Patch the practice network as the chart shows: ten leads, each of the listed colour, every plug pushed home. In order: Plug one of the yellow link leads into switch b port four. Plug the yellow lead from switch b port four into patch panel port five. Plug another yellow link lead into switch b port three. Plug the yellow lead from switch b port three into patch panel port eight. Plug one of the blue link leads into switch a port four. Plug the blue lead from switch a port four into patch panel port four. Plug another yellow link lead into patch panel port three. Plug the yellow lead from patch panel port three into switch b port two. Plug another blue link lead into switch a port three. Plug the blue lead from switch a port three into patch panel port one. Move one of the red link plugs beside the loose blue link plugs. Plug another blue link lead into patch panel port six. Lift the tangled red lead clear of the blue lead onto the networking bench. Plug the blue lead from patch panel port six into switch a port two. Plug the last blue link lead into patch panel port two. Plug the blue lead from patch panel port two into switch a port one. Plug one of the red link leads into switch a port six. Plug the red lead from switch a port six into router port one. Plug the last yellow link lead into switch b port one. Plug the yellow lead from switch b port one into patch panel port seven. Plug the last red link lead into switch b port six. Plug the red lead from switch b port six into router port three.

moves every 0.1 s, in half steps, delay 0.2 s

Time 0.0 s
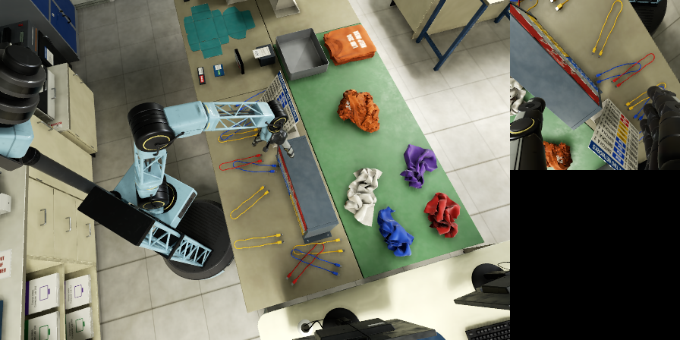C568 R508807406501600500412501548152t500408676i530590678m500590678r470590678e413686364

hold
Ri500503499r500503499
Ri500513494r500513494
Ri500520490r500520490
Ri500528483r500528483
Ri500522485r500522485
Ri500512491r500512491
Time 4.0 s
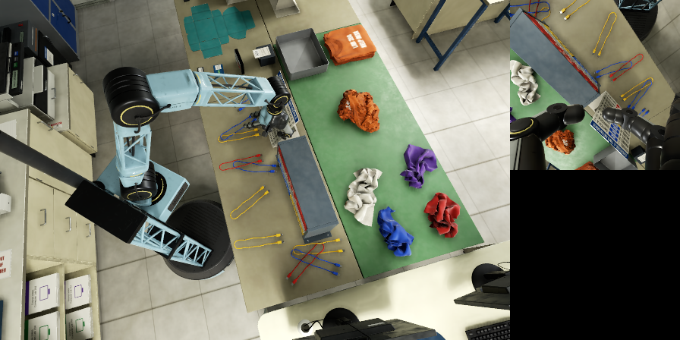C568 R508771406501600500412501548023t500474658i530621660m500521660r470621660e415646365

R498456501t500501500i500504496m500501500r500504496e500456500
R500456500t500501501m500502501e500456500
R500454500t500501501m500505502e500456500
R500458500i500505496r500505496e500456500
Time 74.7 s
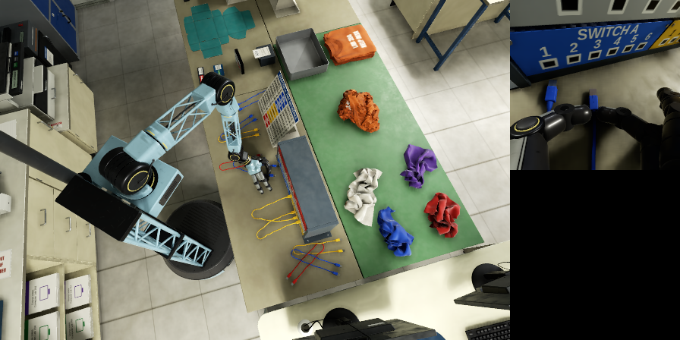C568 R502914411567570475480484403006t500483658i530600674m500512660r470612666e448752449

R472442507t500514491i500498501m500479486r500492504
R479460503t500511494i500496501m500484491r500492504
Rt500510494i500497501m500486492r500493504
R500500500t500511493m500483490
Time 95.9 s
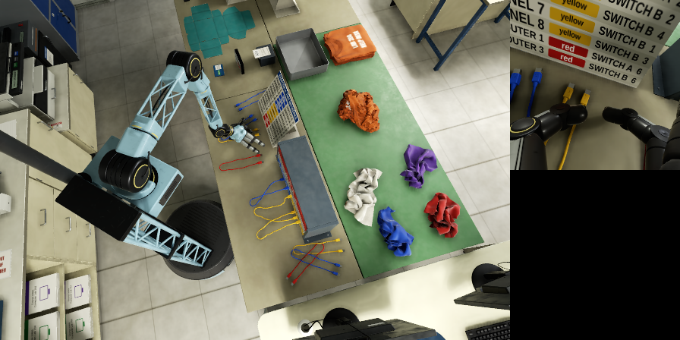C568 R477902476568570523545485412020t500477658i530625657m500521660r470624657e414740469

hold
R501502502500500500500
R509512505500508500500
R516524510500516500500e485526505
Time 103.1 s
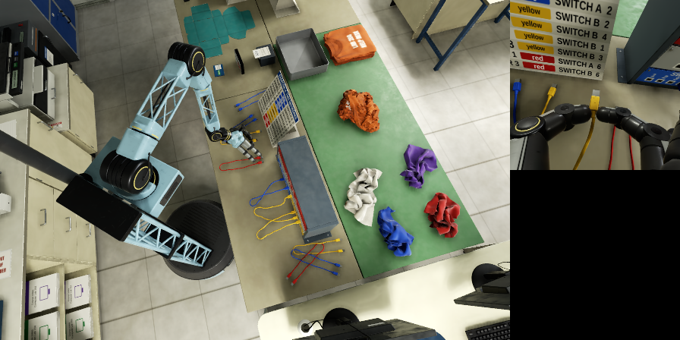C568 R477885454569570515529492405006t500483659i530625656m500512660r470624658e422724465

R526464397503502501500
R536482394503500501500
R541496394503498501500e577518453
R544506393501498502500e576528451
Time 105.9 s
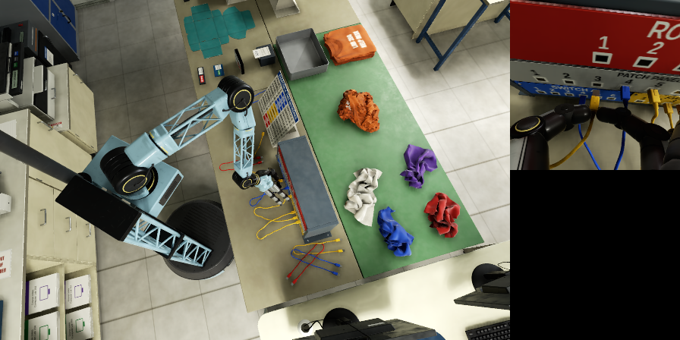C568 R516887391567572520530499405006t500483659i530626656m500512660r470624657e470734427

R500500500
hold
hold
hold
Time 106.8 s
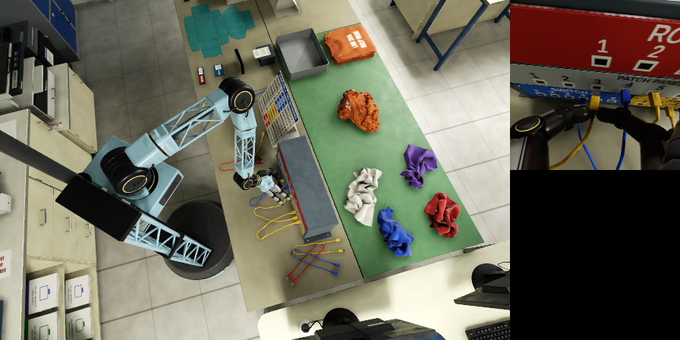C568 R516887391567571521530499405006t500483659i530626656m500512660r470624657e471734427

R507498501
R508500503
R507500501
R505500502
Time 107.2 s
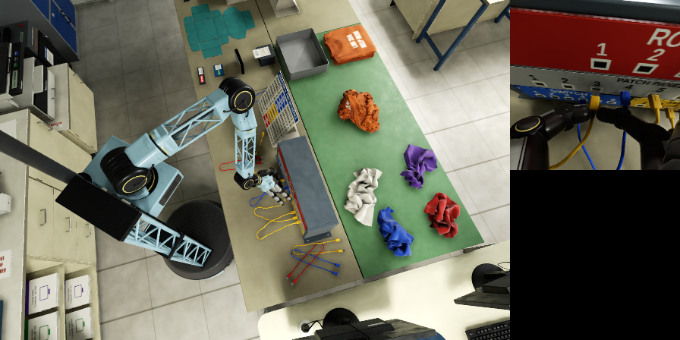C568 R517887391567571521530499405006t500483659i530626656m500512660r470624657e471734426

hold
R503500501
hold
hold
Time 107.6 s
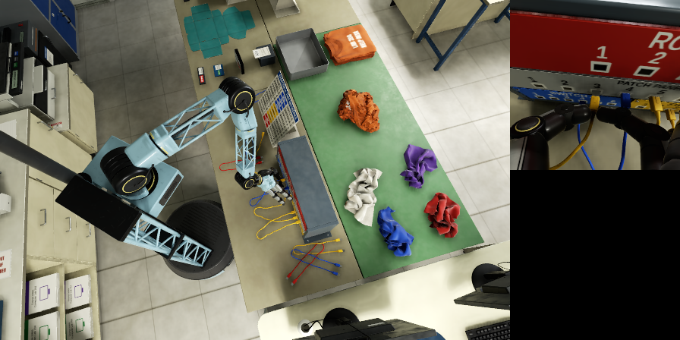C568 R518887392567571521530499405006t500483659i530626656m500512660r470624657e471733426

R503500501501500497500
R507502501502500490500
R512504503505500482500e498540510
R519504507506500480500e495548509
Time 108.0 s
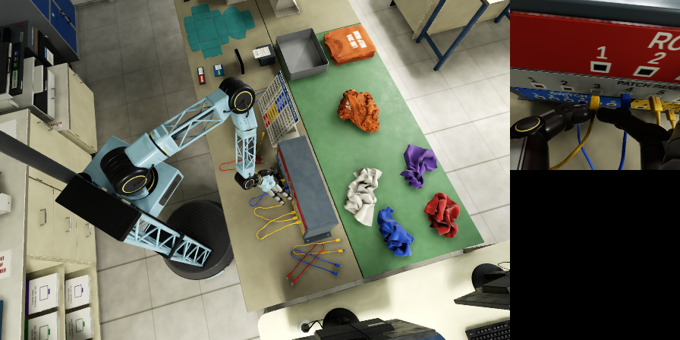C568 R518887392568570521530499405006t500483659i530626656m500512660r470624657e471735426

R524506509507500481500e497544504
R528506507
R522506505502500495500
R521502508
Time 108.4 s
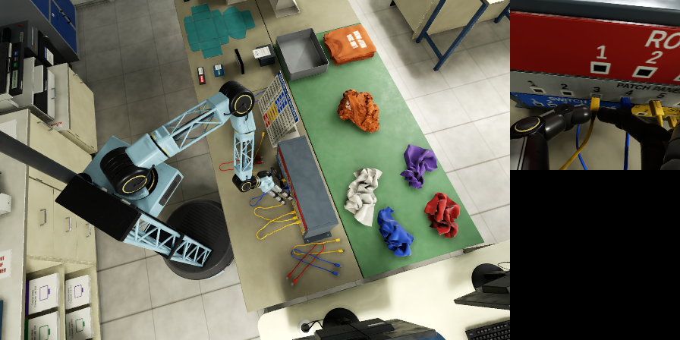C568 R520888392575561524530500405007t500483658i530626656m500513660r470624657e470742427

R519502507
Ri500501499
hold
Ri500501499
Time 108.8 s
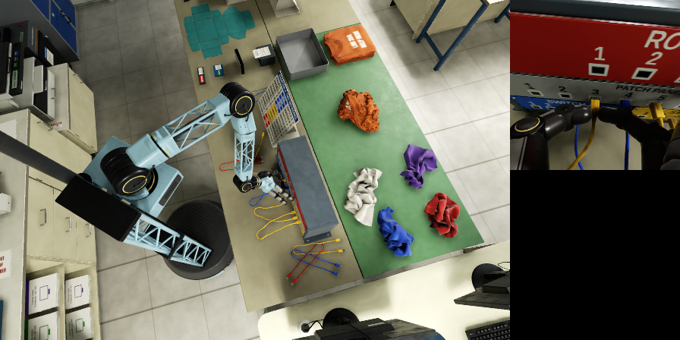C568 R521888392576561523530500404007t500483657i530626656m500513660r470624657e470743427

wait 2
R517504508i500499501
R519504508i500498502
R521504508
Ri500497503
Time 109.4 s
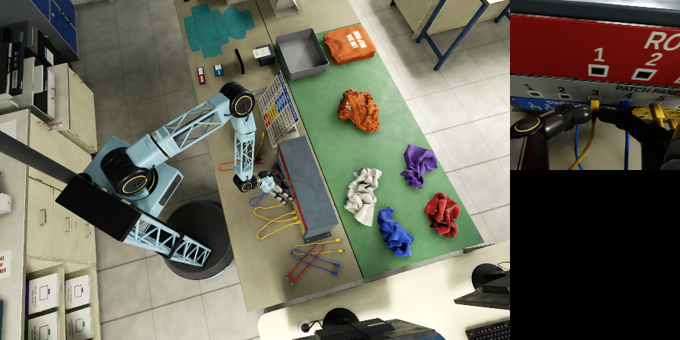C568 R521888392576561523529499404006t500483657i530627655m500513660r470624657e470742427

Ri500496504
hold
hold
R519506508
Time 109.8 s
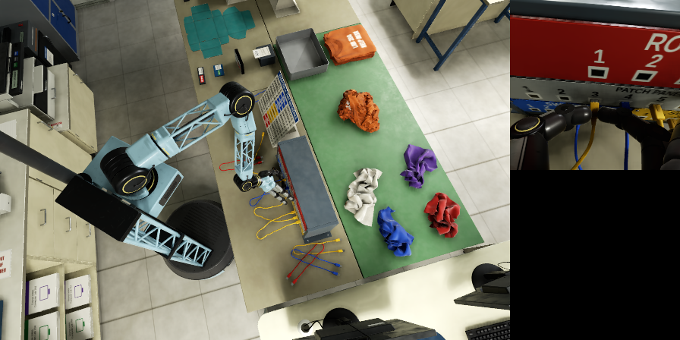C568 R522888392577560522528499404006t500483657i530627655m500513660r470625657e470742427

R524506509
hold
hold
Ri500502497
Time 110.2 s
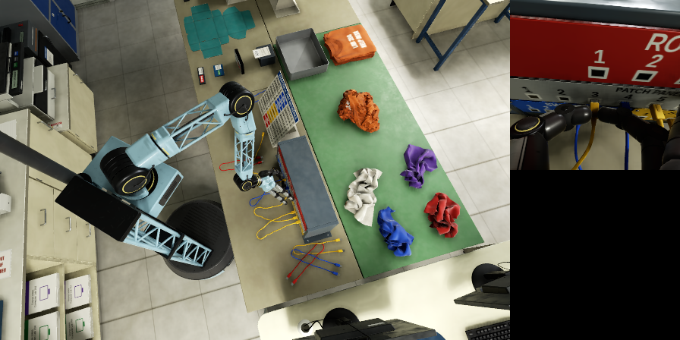C568 R522888392577560521527499404006t500483657i530627655m500513659r470625657e470742427

Ri500505495
Ri500502497
R520506506i500498501
R520506506i500499501
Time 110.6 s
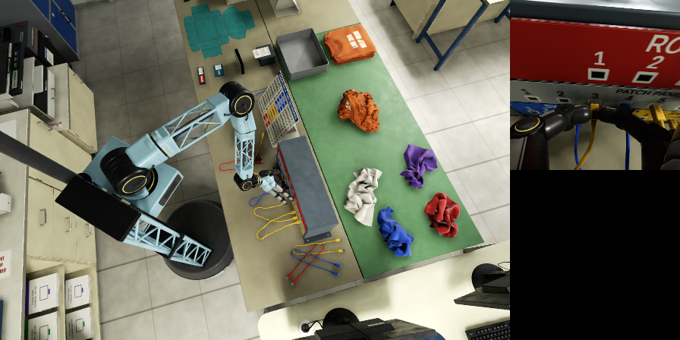C568 R523888393577560521527499404006t500483657i530629652m500513659r470625657e470742427

Ri500502497r500503497
hold
hold
R508504503500496500500t500497501i500495505m500505501r500501499
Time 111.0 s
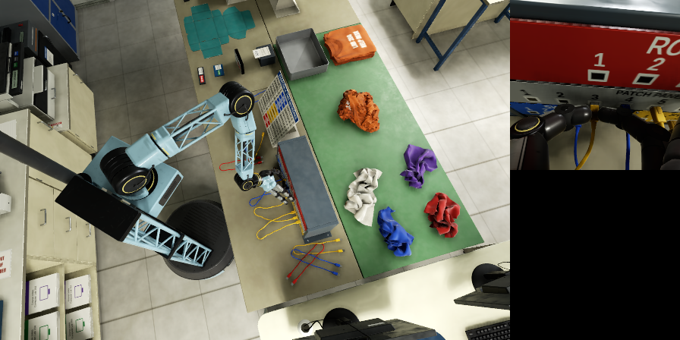C568 R523888393577560521527499404006t500483657i530632650m500513659r470625657e470742427

R500502500500500500500t500493501i500494506m500509501
R497500499t500491501i500494506m500511501
R495500498t500492501i500495505m500510501r500501499
R485494496t500498500i500496504m500506500r500501499
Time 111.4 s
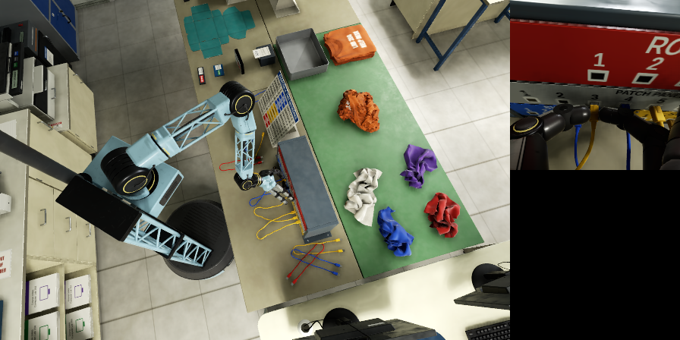C568 R523888393578560519525499403018t500479658i530627655m500520660r470625657e470742428

R470486492i500496503m500500499e494498507
R445474486497500499500t500502500i500498501m500497500e487492519
R428466483493504499500i500502498m500496500e479486530
R437472488485508496500
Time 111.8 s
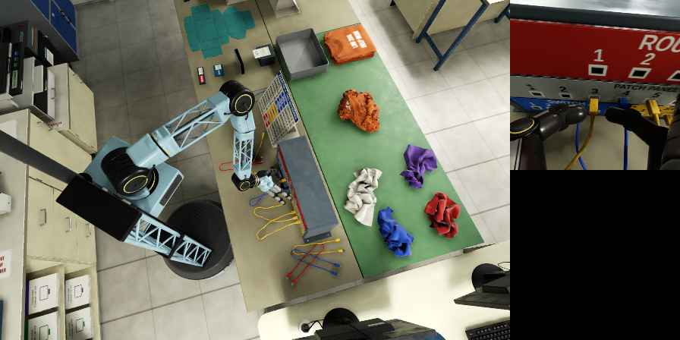C568 R516885391577560520526498404024t500476658i530621660m500523660r470624658e469741429

R459488493480512494500i500503498
R493508503484510494500
R517524508
R522520505
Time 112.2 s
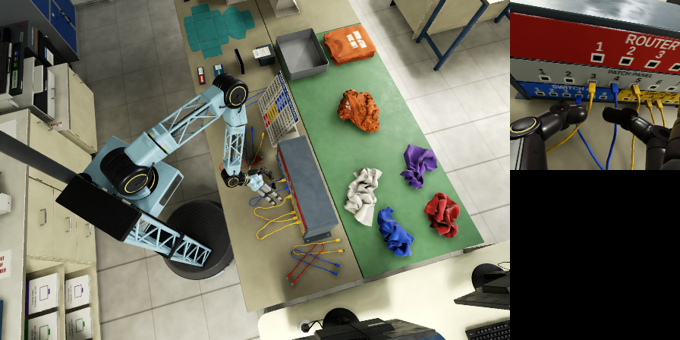C568 R508882389580559509520487403020t500477658i530625657m500521660r470624658e462739437

hold
R501500502
hold
R503502501
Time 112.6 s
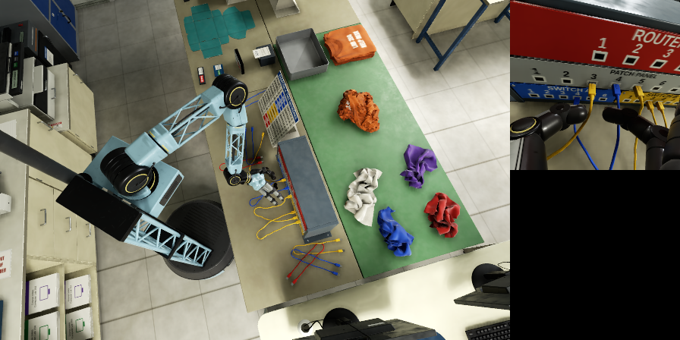C568 R510884390580559508519486403020t500477658i530625657m500521660r470624658e462741437

R512514503
R520524506
R528524507
R528516509
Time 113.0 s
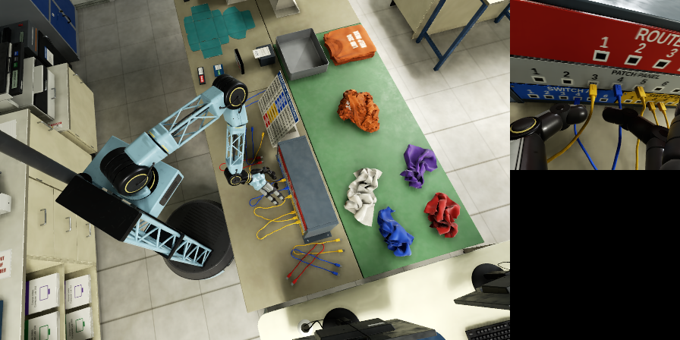C568 R512886390580559508519486403020t500477658i530625657m500521660r470624658e463741436

R519506507
R505502502
hold
hold
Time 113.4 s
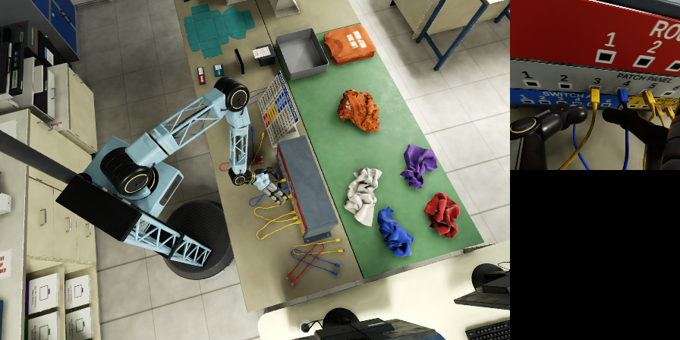C568 R517889392580559508519486403020t500477658i530625657m500521660r470624658e464744435

Rt500503500m500497500r500501499
Rt500505500m500495500
hold
Rt500504499m500495500
Rt500504499
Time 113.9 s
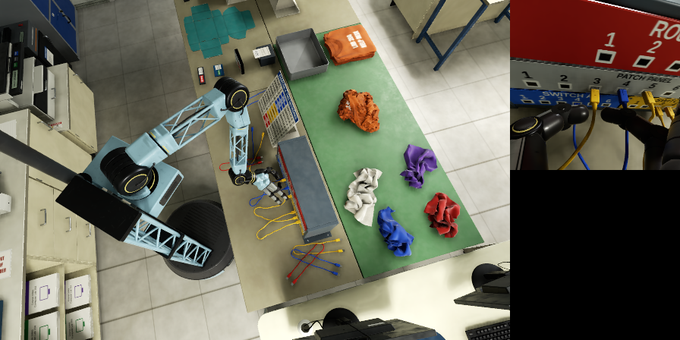C568 R517889392580559508519486403013t500481658i530625657m500517660r470623658e464744435

Rt500501499m500497499r500501499
Rt500506497i500497503m500490495r500499501
Rt500501500i500500499m500499500r500502498
R503500501t500503499i500499501m500496498r500501499e494500507
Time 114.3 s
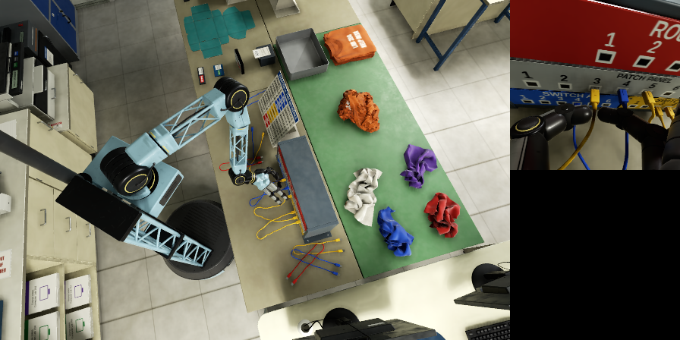C568 R517889392580559508519486403006t500483657i530625657m500513659r470623659e464744435

R510500502t500499502i500502498m500504503r500503497
R513500505t500499501
R515502504t500499501r500504496
R517502503i500503498
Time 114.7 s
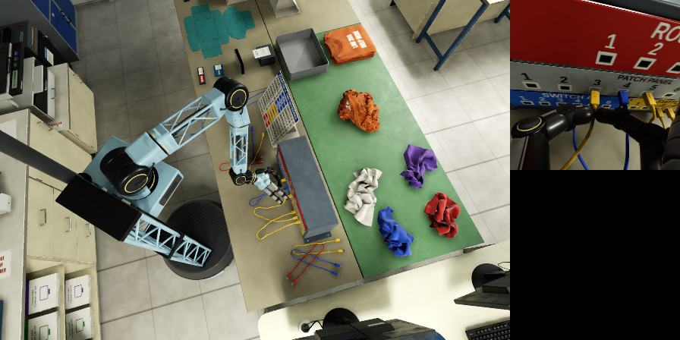C568 R518889392580559508519486403002t500486657i530623658m500512659r470622660e464744435

R522502505
R522502505t500498502i500502498m500501501r500504496
Rt500498503m500502502
R515502504
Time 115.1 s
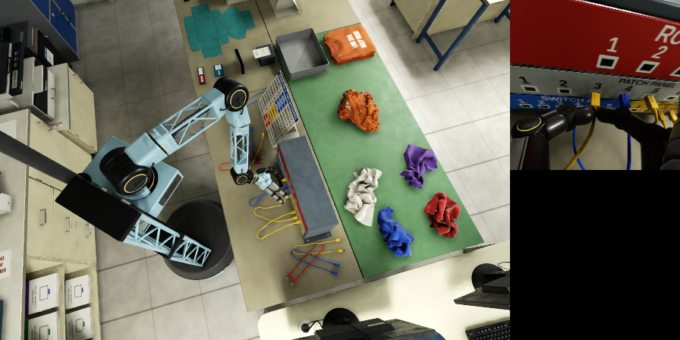C568 R519889393580559508519486403002t500486655i530625657m500512659r470622660e464744435

Rt500497504
Rt500496505
R510502502t500491505m500507502
R503500501t500486505m500512502
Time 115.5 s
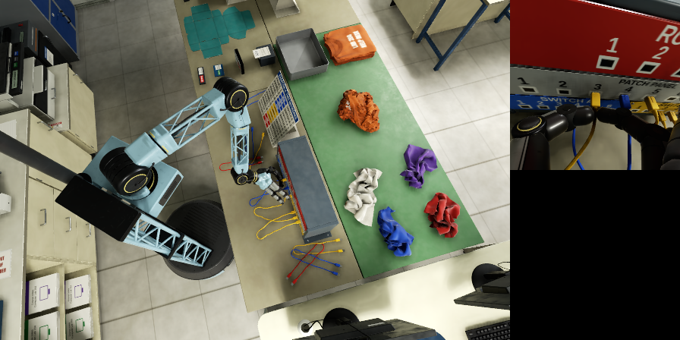C568 R519889393580559508519486403002t500487655i530625657m500512659r470622660e464744435

R498500501t500484505m500513502
Rt500485505m500506501
R488498497t500497500m500499500
R472488493t500503498m500497499
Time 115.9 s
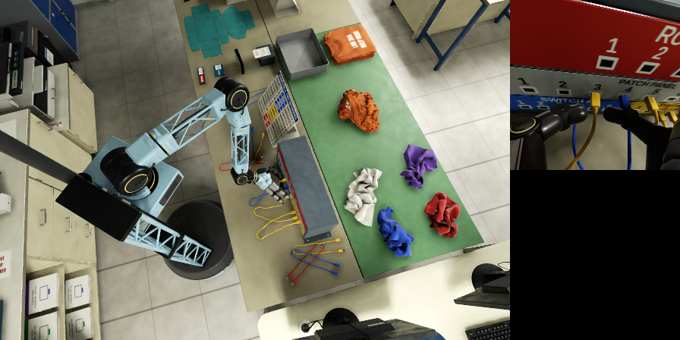C568 R519889393580559508519486403027t500473660i530625657m500524661r470622660e464744435

R452478501501498502500t500505498
R433470518501492502500t500504499e477480526
R428472545502486504500m500499500
R438480576500482504500e458474542
